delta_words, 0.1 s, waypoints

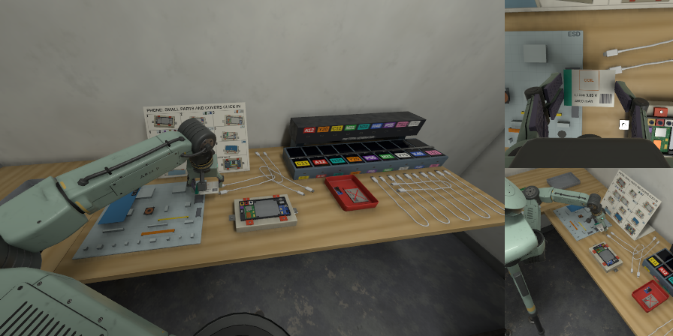R -161 437 459, -12 94 32, 99 7 15, 80. Base. Camera 518, 0 62 79, 100 0 0

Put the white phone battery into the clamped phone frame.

R right 93 up 5 near 30 tipright 1 close 6 B500500500
